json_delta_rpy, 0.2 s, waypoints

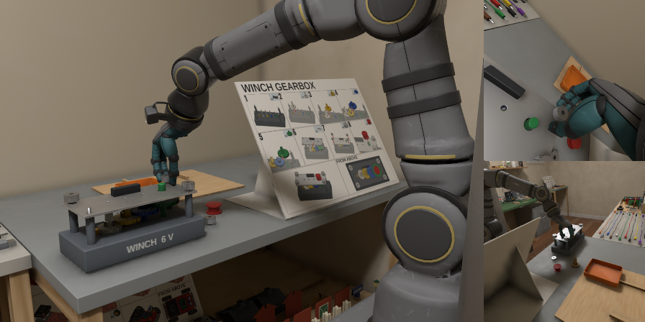R 510 93 98, -2 0 -100, 99 -15 -2, 25, tips 12 20 104, 20 58 105, 5 58 105. Base. Camera -160 508 290, 73 -65 -20, -67 -75 -1

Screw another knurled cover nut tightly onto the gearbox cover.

{"arm": {"position": {"x": 2.0, "y": -1.5, "z": 1.8}, "rotation": {"roll": -0.2, "pitch": -0.7, "yaw": 28.5}, "grip": 0.34, "thumb": {"thumb_x": 0.1, "thumb_y": -0.6, "thumb_z": 0.4}, "index": {"index_x": 0.0, "index_y": 0.7, "index_z": 0.0}, "middle": {"middle_x": 0.1, "middle_y": 1.3, "middle_z": 0.3}}, "base": {"forward": -0.1, "left": 0.1, "turn_left": 0.0}}
